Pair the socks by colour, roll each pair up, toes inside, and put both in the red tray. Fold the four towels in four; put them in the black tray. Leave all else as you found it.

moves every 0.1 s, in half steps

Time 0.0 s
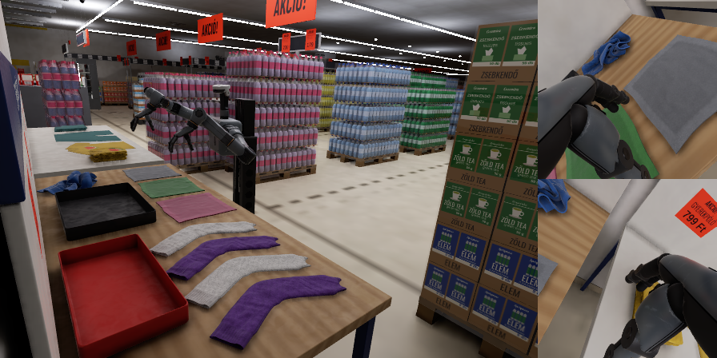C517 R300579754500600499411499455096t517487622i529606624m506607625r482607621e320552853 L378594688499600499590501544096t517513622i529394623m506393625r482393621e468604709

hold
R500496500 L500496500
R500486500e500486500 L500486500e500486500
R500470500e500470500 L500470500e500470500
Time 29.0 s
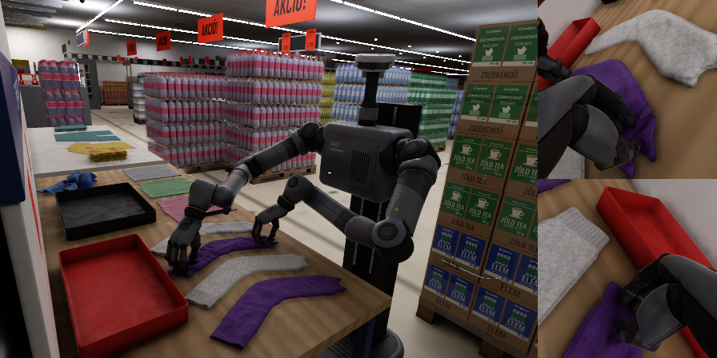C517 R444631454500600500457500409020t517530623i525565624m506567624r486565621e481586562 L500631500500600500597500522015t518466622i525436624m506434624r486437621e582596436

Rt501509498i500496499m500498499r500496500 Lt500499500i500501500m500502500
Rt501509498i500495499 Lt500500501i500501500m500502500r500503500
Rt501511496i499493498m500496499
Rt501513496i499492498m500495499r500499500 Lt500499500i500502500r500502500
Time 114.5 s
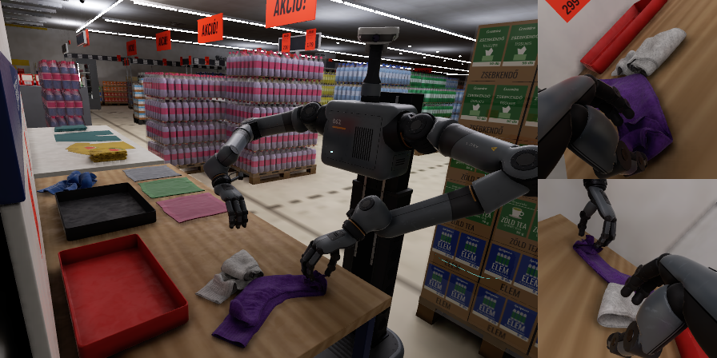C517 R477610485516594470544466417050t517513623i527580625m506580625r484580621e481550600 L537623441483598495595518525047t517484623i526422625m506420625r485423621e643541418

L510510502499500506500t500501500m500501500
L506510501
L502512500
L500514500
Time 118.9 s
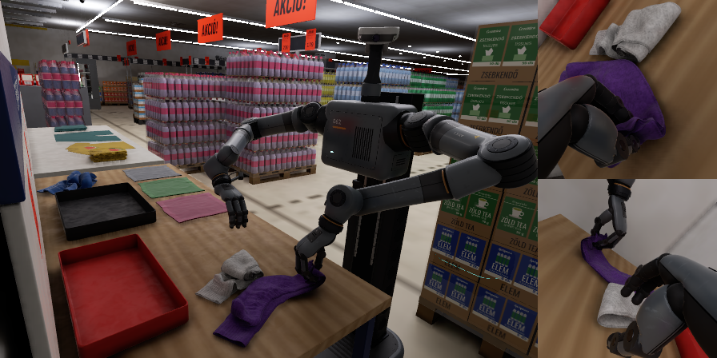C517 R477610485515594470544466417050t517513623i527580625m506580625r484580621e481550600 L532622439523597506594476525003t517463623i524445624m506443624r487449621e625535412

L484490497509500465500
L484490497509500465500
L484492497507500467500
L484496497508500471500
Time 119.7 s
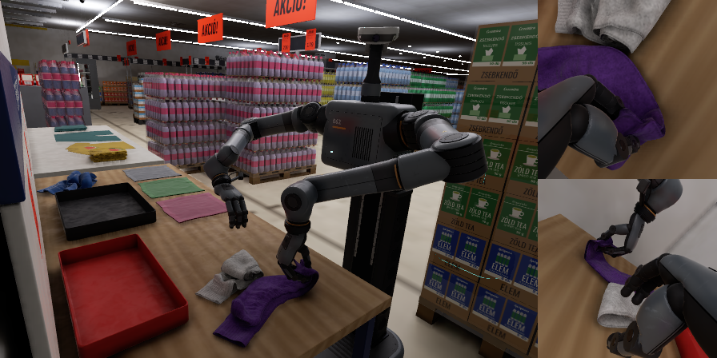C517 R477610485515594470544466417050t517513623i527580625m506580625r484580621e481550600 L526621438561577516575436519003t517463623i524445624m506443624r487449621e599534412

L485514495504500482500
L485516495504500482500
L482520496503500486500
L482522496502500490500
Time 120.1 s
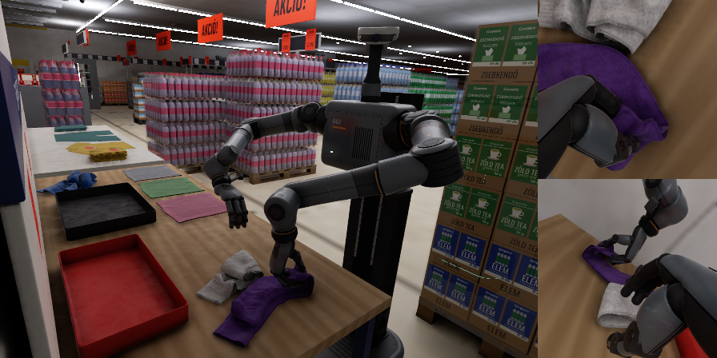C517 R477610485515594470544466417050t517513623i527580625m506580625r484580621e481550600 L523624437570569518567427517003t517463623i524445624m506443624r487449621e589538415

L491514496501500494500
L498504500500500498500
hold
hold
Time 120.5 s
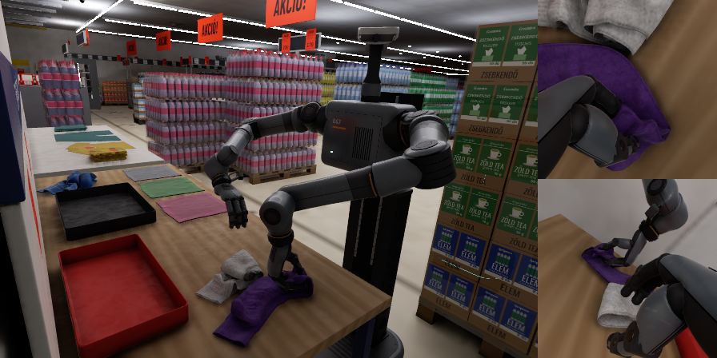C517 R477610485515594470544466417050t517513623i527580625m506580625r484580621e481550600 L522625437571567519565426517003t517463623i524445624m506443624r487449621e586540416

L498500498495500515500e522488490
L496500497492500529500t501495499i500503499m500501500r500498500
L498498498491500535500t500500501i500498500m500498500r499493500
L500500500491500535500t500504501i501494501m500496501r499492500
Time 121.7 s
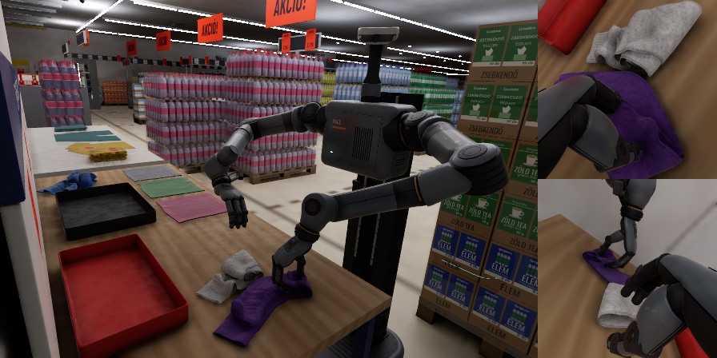C517 R477610485516594470544466417050t517513623i527580625m506580625r484580621e481550600 L518627436522597506594477525024t517473624i525433625m506433625r486433621e610540412

L496504499494500519500t500506500i501494500m500494500r499494500e522508501
L496504499494500519500t500502500i500498500m500499500r500498500
L496504499496500518500t500506500i501494500m500494500r499494500
L496502497497500514500t500502500i500499500m500499500r500499500
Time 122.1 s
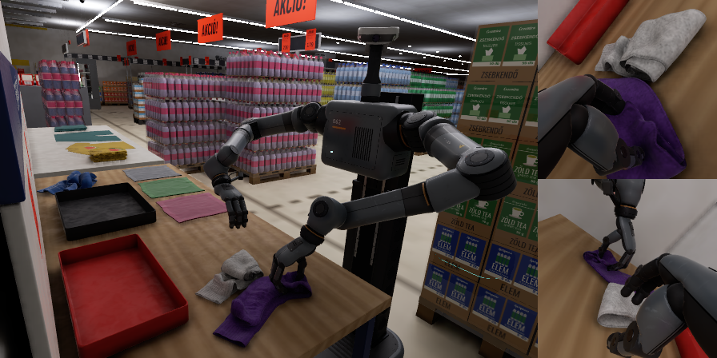C517 R477610485515594470544466417050t517513623i527580625m506580625r484580621e481550600 L517628435508600502596491525033t517478624i526428625m506428625r485428621e615543412

L496502497498500512500t500507500i501494500m500493500r499494500
L498504500498500510500t500503500i500499500m500498500r500499500
L498502500498500508500t500509500i501493500m500493500r499493500
L498502500499500506500t500504500i500498500m500499500r500498500
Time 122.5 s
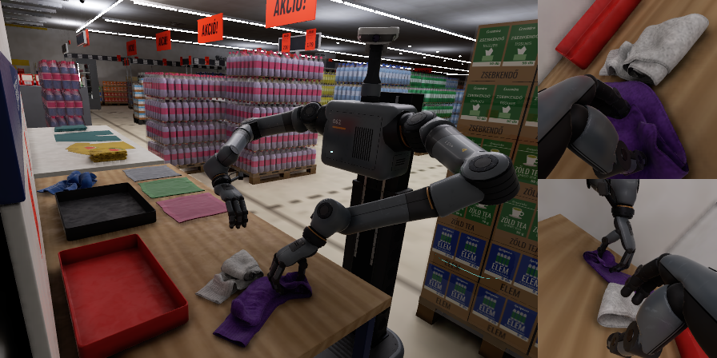C517 R477610485515594470544466417050t517513623i527580625m506580625r484580621e481550600 L516628435502600501597498525044t516484624i526423625m506423625r485423621e618545412

L502496500t501509500i501494500m500494500r499494500
L506490501t501505500i500498500m500498500r500498500
L508482502t501509499i501494500m500494500r499494500
L512474502500500498500t500504500i500498500m500498500r500498500
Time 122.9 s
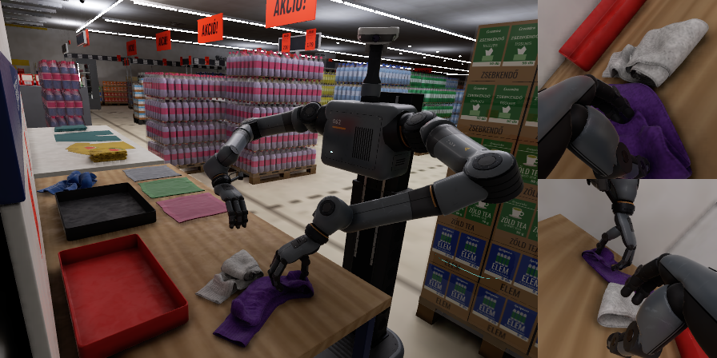C517 R477610485515594470544466417050t517513623i527580625m506580625r484580621e481550600 L517625435501600501597499525057t518492623i527419625m506419625r484418621e619544412

L513468505501500496500i500495500m500495500r500495500
L513468505501500496500
L510478502t499499500
hold
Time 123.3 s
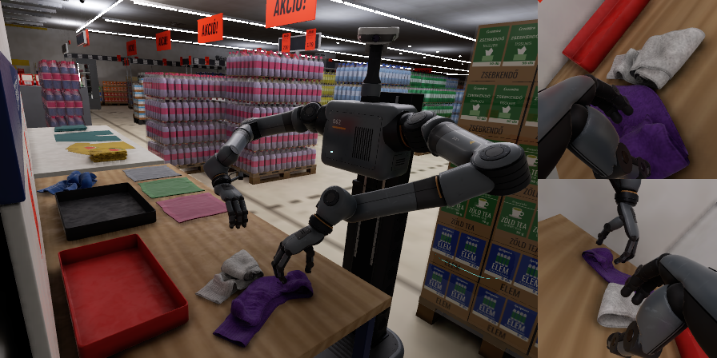C517 R477610485515594470544466417050t517513623i527580625m506580625r484580621e481550600 L520620436503600501597497525061t517493624i527415625m506415625r484415621e622539412

hold
hold
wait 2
L511500504498500508500i500499500m500499500r500499500
L521502508497502516500t500501500
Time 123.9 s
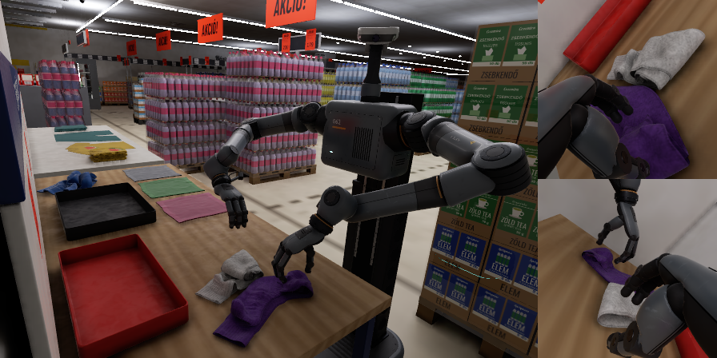C517 R477610485516594470544466417050t517513623i527580625m506580625r484580621e481550600 L520620436501600500597499525061t516492623i527415625m506415625r484415621e623540412

L525506509496502518500
L523506507495502515500i500499500m500499500r500499500
L519508508498502510500
L511508504499500506500
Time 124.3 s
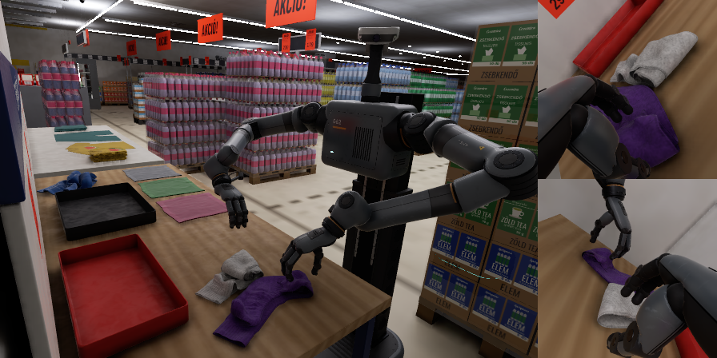C517 R477610485515594470544466417050t517513623i527580625m506580625r484580621e481550600 L525621438490599498597510524063t516493623i527414625m506414625r484414621e631542414

L504510503
L502512500
L500512500
L500516500
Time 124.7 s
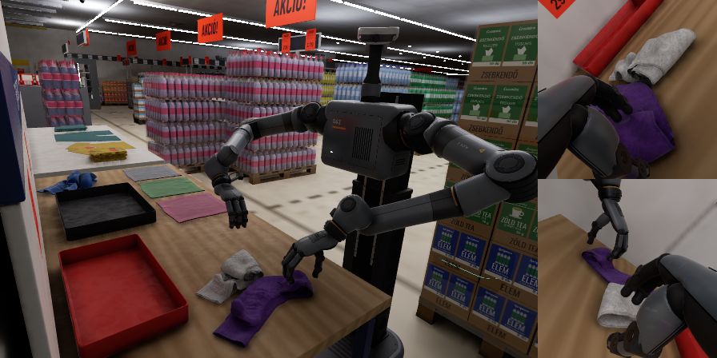C517 R477610485515594470544466417050t517513623i527580625m506580625r484580621e481550600 L525623438489599497596512524063t516493623i527414625m506413625r484413621e632544415

L500520500e494510501
L500520500e494510501
L500520502e496512501
L502522500e498512502
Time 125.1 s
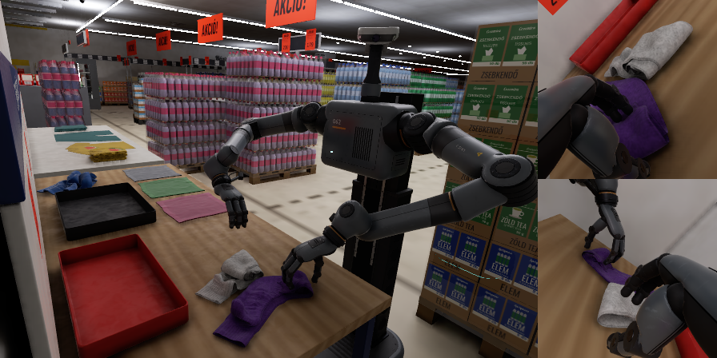C517 R477610485515594470544466417050t517513623i527580625m506580625r484580621e481550600 L525628438489599497596511524063t516493623i527414625m506413625r484413621e631547415

L502514500
hold
L500500500
hold
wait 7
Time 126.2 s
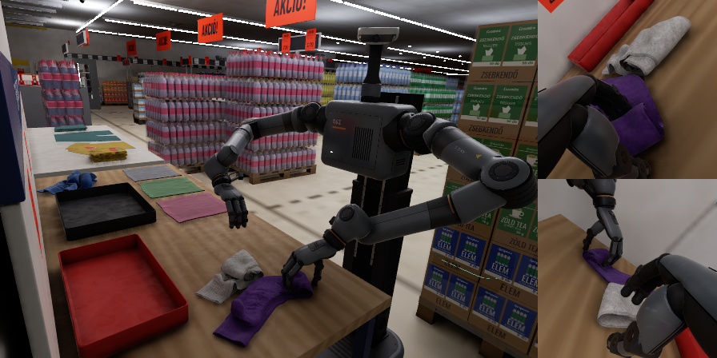C517 R477610485515594470544466417050t517513623i527580625m506580625r484580621e481550600 L525630438489599497596511524063t516493623i527414625m506413625r484413621e631548415

L500500500500500502500t500497500i500503500m500503500r500503500
L502500500t501495500i500502500m500501500r501506500
L504500501500500502500t500497500m500502500r500502500
L504500501500500502500t500495500i500505500m500505500r500505500
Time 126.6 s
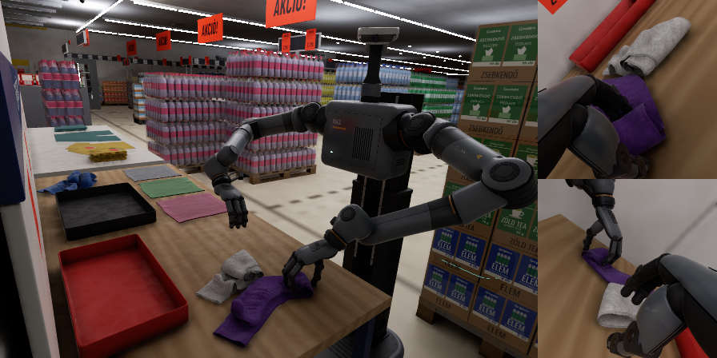C517 R477610485515594470544466417050t517513623i527580625m506580625r484580621e481550600 L526630438487599497596513524058t517489623i527415625m506415625r484417621e632548415

L504500501500500502500t500495500r500504500
L502502500499500504500i500505500m500505500r500505500
L502502500t500496500i500505500m500505500r500505500
L504502501500500502500t500496500i500505500m500506500r500505500
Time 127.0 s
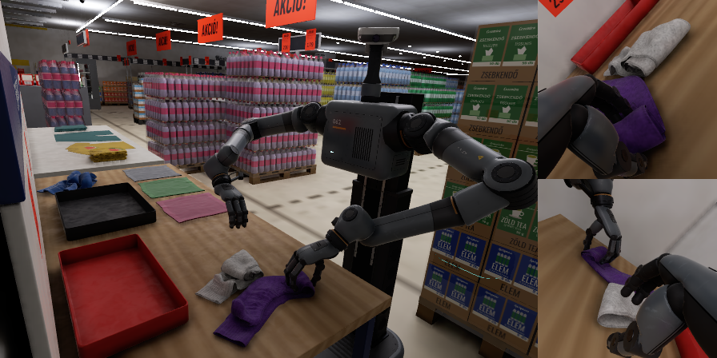C517 R477610485515594470544466417050t517513623i527580625m506580625r484580621e481550600 L526629438486599496596515524047t517485623i526422625m506422625r485423621e633549416

L504502501500500502500t500496500i500505500m500506500r500505500
L502502500500500502500t500496500i500505500m500506500r500505500
L502502500499500504500t500496500i500505500m500506500r500505500
L502502500499500506500t500494500i500505500m500506500r500505500
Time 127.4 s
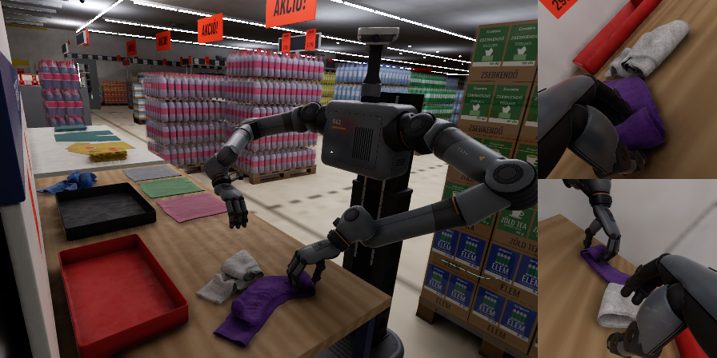C517 R477610485515594470544466417050t517513623i527580625m506580625r484580621e481550600 L527629439483599496596517524037t516482623i526428625m506429625r485429621e634549416

L502502498499500506500t500496500i499505500r500504500
L502504498499500506500t500493500i499505500m500505500r500505500
L502504500499500506500t500496500i500505500
L502504500499500506500t500493500i499506500m500505500r500505500
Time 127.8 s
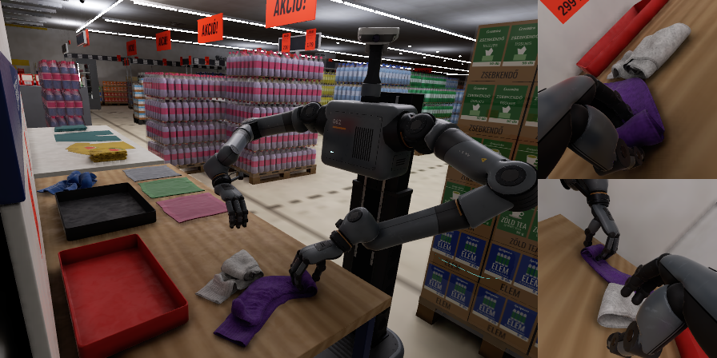C517 R477610485515594470544466417050t517513623i527580625m506580625r484580621e481550600 L527629439479598495595521523027t516477624i525434625m506434625r486434621e636550417

L500504500498500508500
L500504500498500508500i499506500m500505500r500505500
L502504500499500506500t500495500
L502504500499500506500i500505500m500506500r500506500
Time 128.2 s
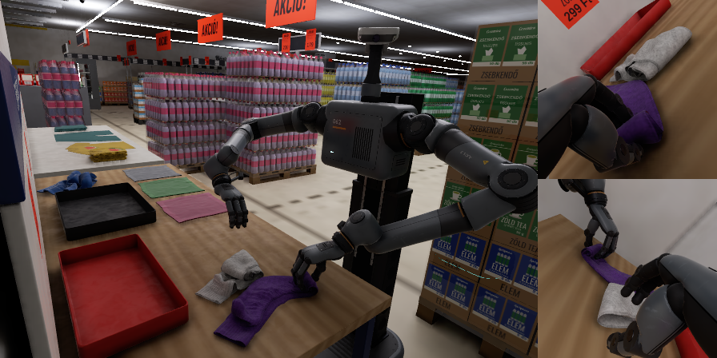C517 R477610485515594470544466417050t517513623i527580625m506580625r484580621e481550600 L527629439475597494594526523016t516472624i525439625m506439625r486438621e639552418

L500504500497500505500t501495500
L500504498499500506500t501495500
L500504498499500504500t500494500m500501499
Lt500498499i500503499m500502499r500502500
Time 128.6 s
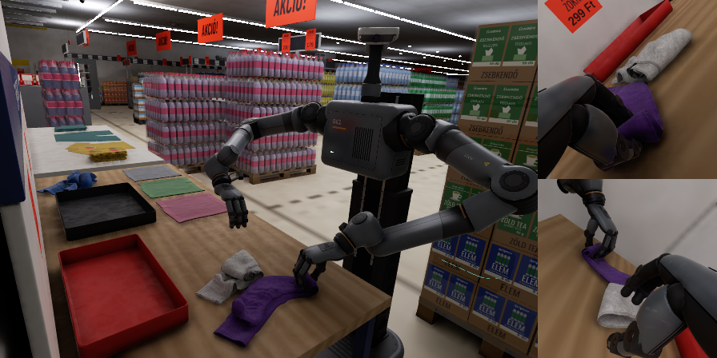C517 R477610485515594470544466417050t517513623i527580625m506580625r484580621e481550600 L527629439472596493593529522010t517468624i525441625m506442625r486442621e640553420

Lt500494498i500506498m500504498r501508500
Lt501491497i499508497m500506498
Lt501489497i499508498
hold
Lr500502499
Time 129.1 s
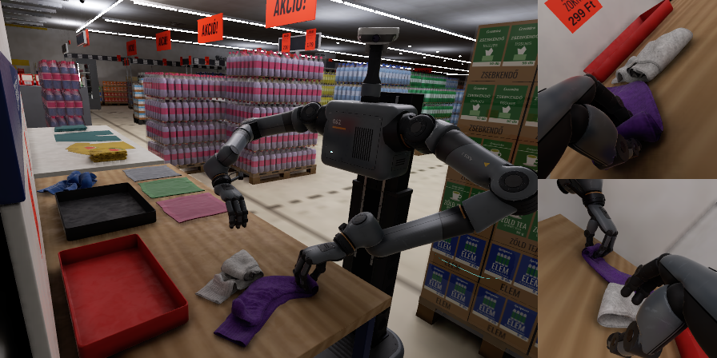C517 R477610485515594470544466417050t517513623i527580625m506580625r484580621e481550600 L527629438472596493593529523007t517467623i524444625m506444624r487449622e640553420

hold
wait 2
L498494500502500488500t501491498i500505498m500503499
L494484499507500477500t501492498
L495480497508500473500
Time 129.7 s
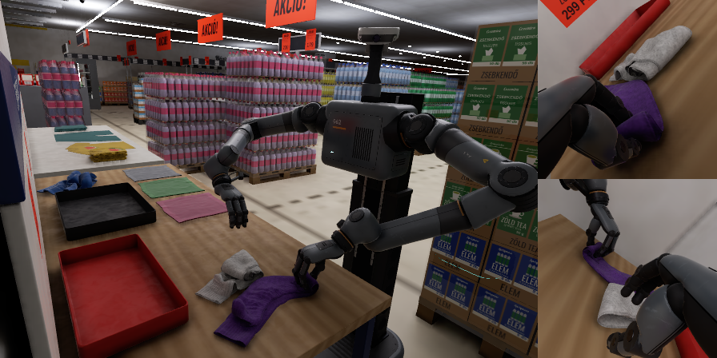C517 R477610485515594470544466417050t517513623i527580625m506580625r484580621e481550600 L527628438480598495595521523007t516468623i524444625m506444624r487449621e637549417

L494482499506500473500t501493498
L496482499506500473500i500504499
L496484499506500473500
L496486499506498471500t501493499
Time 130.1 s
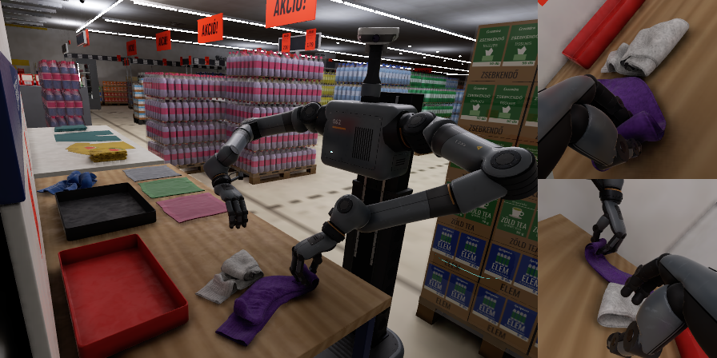C517 R477610485515594470544466417050t517513623i527580625m506580625r484580621e481550600 L527625438500600500597500523007t517468624i524444625m506445624r487449621e628541413

L496488499508498471500
L494488499508500471500t501494499i500503499e453468490
L494490499506500471500m500502500r500502500e451470492
L494490499506500471500t500495499
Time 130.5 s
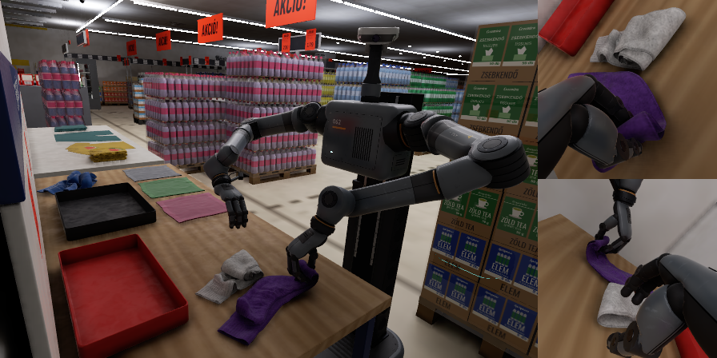C517 R477610485515594470544466417050t517513623i527580625m506580625r484580621e481550600 L527622438522597505595478523007t517469624i524445625m506445624r487450621e618535411

L494492499508500471500
L492492498508500471500
L494494499506500471500t500495499
L494496499506498471500i500502500
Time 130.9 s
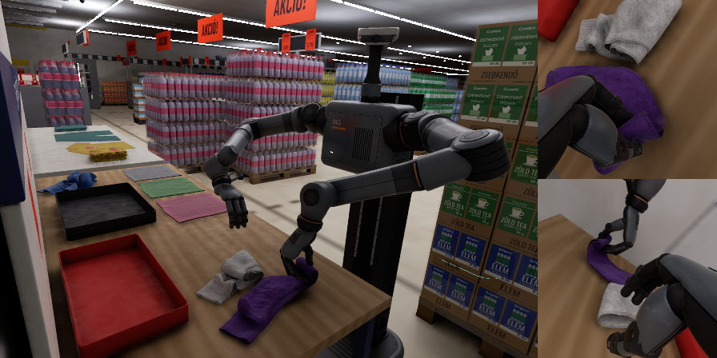C517 R477610485515594470544466417050t517513623i527580625m506580625r484580621e481550600 L526621438543590510587456521008t517469624i524445625m506445625r487451621e607532411

L492498498506498471500
L490500498508500469500t500495499r500501499
L490502498509500465500r500502499
L490506498509500465500
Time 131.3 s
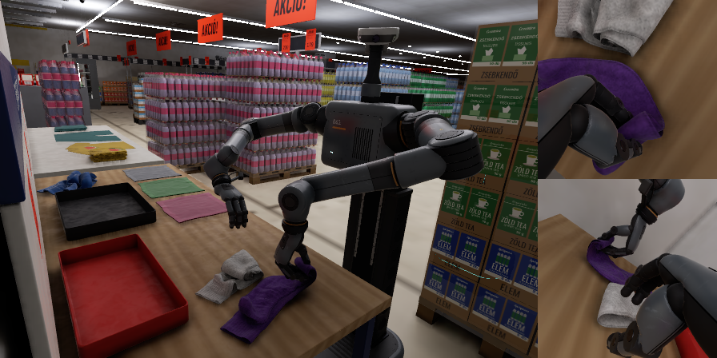C517 R477610485515594470544466417050t517513623i527580625m506580625r484580621e481550600 L525620438563576516574435518008t517469624i524445625m506446625r487451621e595533413

L490508498507500465500
L490506498506500473500r500501500
L488504498504500482500
L489506496502502490500
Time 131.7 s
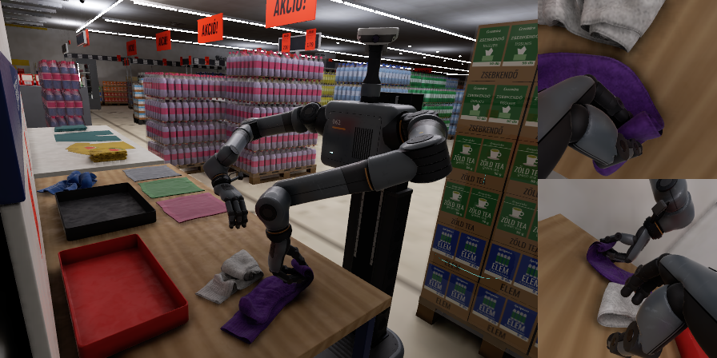C517 R477610485515594470544466417050t517513623i527580625m506580625r484580621e481550600 L523621438577560519559420514008t517469624i524445625m506446625r487452621e583537417

R502500500 L490506498
L488506498
L484508497e484500509
L483510494
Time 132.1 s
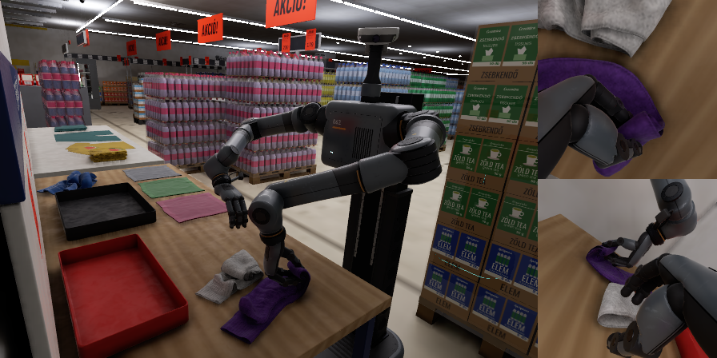C517 R477610485515594470544466417050t517513623i527580625m506580625r484580621e481550600 L520622437579559519557419514008t517469624i524445625m506446625r487452621e579538419

L480510496
L478512496
L478510496
L487506495
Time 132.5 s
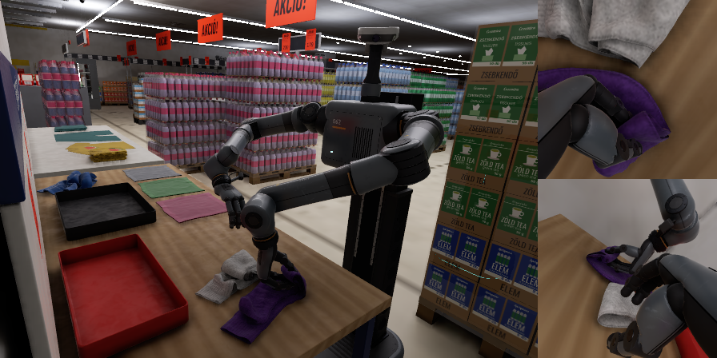C517 R477610485515594470544466417050t517513623i527580625m506580625r484580621e481550600 L516625436579559519557419514008t517469624i524445625m506446625r487452621e575540422

hold
hold
hold
hold
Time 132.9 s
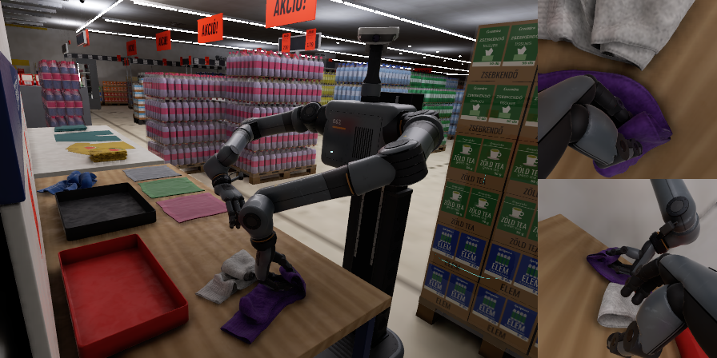C517 R477610485515594470544466417050t517513623i527580625m506580625r484580621e481550600 L515625436578559519557419514008t517469624i524445625m506446625r487452621e574541423

L510500502498500508500
L518500504495500513500
L520500504494498517500
L515500505496498520500
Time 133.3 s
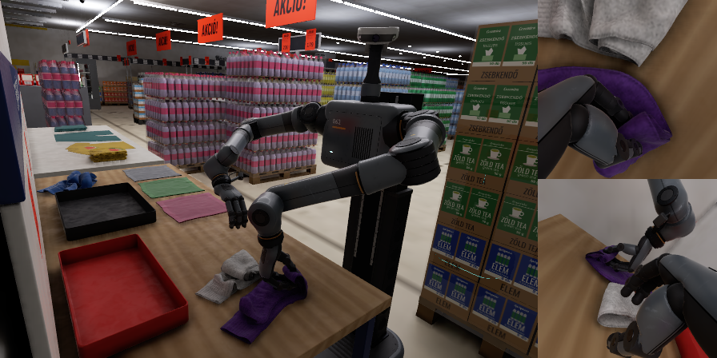C517 R477610485515594470544466417050t517513623i527580625m506580625r484580621e481550600 L518625436573566517564425516008t517469624i524445625m506446625r487452621e581539419

L508500502496500522500i500501499m500500499r500498500
L502500500495500524500i500499499m500498500r499493500
L500502500494500527500t500497499i500495499m500495500r499490500
L500502500494500531500t500497499i500497500r499491500
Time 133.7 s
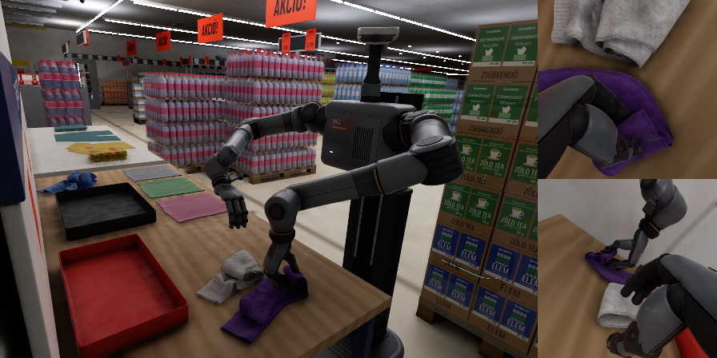C517 R477610485516594470544466417050t517513623i527580625m506580625r484580621e481550600 L518626436559579515577439519009t517468624i524442625m506443625r487446621e590537415

L500500500492500531500t500499499i500495499m500494499r499491500
L500500500492500531500i500497500r500495500e543492489
L498502500494500529500t500502500i500495500m500495500r500496500
L496502499494500527500t500503500m500498500r500497500
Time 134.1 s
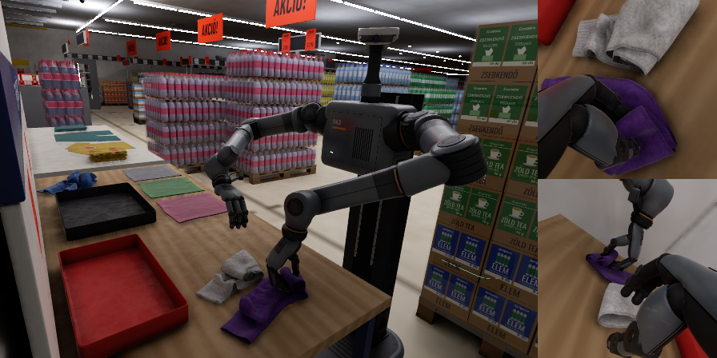C517 R477610485516594470544466417050t517513623i527580625m506580625r484580621e481551600 L517627436539591509589460522014t517468623i525437625m506437624r486438621e600536412

L498504500495500525500t500505500m500498500r500497500
L498504500495500524500i500499500r500497500
L498502500495500524500t500504500i500498500m500497500r500496500
L496502499493500523500i500498500
